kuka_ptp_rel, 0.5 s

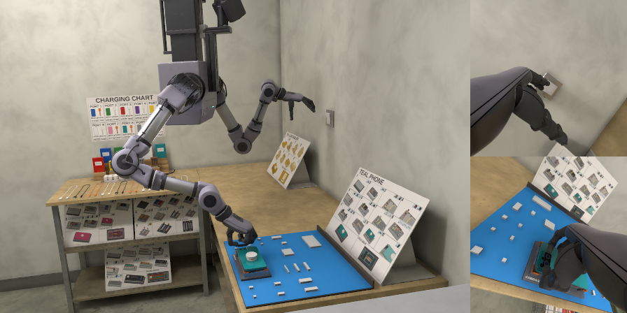R joints -41 31 116 22 -34 5, 263 -369 56, 0 2 -100, 98 18 0, 15, tips 15 25 108, 23 66 110, 5 44 67, -12 42 59, -27 39 54. L joints 18 14 140 0 -100 0, 480 345 444, 35 24 -91, -93 1 -35, 96, tips 15 12 123, 26 -105 124, 5 -106 125, -16 -106 122, -40 -102 103. Torso joints 570. Base. Camera 474 -1578 665, -18 96 -22, 98 17 -5

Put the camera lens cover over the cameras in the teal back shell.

R: PTP_REL {A1 0.44, A2 -1.11, A3 -0.72, A4 0.25, A5 0.05, A6 -1.37}
R: GRIP(0.0)
L: PTP_REL {A1 -0.04, A2 0.18, A3 0.04, A4 0.12, A5 -0.01, A6 0.12}
